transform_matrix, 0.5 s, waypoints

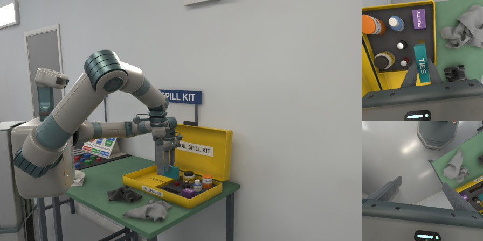R 505 -133 322, 0 0 -100, 0 100 0, 128. L 590 312 162, 0 1 -100, -72 -69 0, 29. Base. Camera 436 -1297 697, 14 98 -16, 99 -14 -1
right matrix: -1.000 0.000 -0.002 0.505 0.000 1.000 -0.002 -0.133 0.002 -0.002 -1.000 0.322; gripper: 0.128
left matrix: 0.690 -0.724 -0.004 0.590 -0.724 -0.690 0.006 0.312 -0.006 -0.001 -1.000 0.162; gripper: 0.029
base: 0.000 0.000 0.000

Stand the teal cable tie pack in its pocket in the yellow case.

right matrix: -1.000 0.001 -0.001 0.505 0.001 1.000 -0.001 -0.133 0.001 -0.001 -1.000 0.322
left matrix: 0.648 -0.762 0.002 0.598 -0.762 -0.648 -0.002 0.305 0.003 0.000 -1.000 0.107; gripper: 0.023
